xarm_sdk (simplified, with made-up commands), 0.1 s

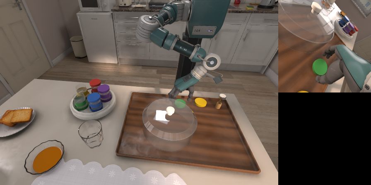R 527 -117 40, 0 -1 -100, 32 -95 1, 69, tips 15 5 125, 24 88 125, 6 88 125, -10 40 66, -21 39 60. Base. Camera 1086 -240 529, -76 -12 -63, -14 99 -2
arm.set_servo_cartesian([527.4, -116.7, 39.5, 179.4, 0.2, 18.4])
arm.set_gripper_position(607)
arm.move_thumb(15.4, 4.8, 124.6)
arm.move_index(24.2, 88.4, 125.5)
arm.move_middle(6.3, 88.2, 125.2)
arm.move_ring(-10.0, 40.4, 65.7)
arm.move_little(-21.0, 38.9, 59.8)
base.move(0.0, 0.0, 0.0)

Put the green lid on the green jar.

arm.set_servo_cartesian([526.1, -116.3, 25.9, 179.4, 0.2, 18.4])
arm.set_gripper_position(552)
arm.move_thumb(15.4, 9.8, 124.6)
arm.move_index(24.2, 83.0, 125.5)
arm.move_middle(6.3, 82.7, 125.2)
arm.move_ring(-10.2, 40.6, 64.9)
arm.move_little(-20.7, 38.8, 59.9)
